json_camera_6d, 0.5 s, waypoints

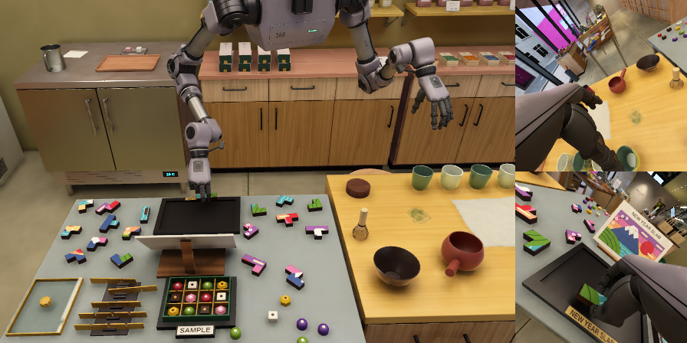R -181 85 1457, 1 82 57, 9 57 -82, 20, tips 15 27 124, 22 62 125, 5 63 125, -12 43 56, -28 40 50. L 560 -179 1371, 1 82 57, -36 -53 77, 96, tips 15 12 123, 26 -105 124, 5 -106 125, -16 -106 122, -40 -102 103. Base. Camera 953, -1 -82 -57
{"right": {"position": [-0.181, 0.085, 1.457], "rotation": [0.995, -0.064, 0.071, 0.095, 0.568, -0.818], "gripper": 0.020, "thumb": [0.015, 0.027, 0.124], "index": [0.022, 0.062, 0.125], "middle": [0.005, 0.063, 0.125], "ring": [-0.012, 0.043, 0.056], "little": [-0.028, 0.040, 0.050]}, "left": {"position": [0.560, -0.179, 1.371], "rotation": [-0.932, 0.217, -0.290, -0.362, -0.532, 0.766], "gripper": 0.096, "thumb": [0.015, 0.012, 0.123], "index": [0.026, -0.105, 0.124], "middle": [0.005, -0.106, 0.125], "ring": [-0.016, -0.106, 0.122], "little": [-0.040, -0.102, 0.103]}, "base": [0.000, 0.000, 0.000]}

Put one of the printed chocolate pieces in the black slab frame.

{"right": {"position": [-0.193, 0.086, 1.467], "rotation": [1.000, -0.025, 0.011, 0.023, 0.571, -0.821], "gripper": 0.005, "thumb": [0.016, 0.036, 0.122], "index": [0.022, 0.057, 0.124], "middle": [0.005, 0.060, 0.124], "ring": [-0.012, 0.042, 0.056], "little": [-0.027, 0.040, 0.051]}, "left": {"position": [0.560, -0.178, 1.371], "rotation": [-0.932, 0.218, -0.289, -0.362, -0.531, 0.766], "gripper": 0.096, "thumb": [0.015, 0.012, 0.123], "index": [0.026, -0.105, 0.124], "middle": [0.005, -0.106, 0.125], "ring": [-0.016, -0.106, 0.122], "little": [-0.040, -0.102, 0.103]}, "base": [0.000, 0.000, 0.000]}
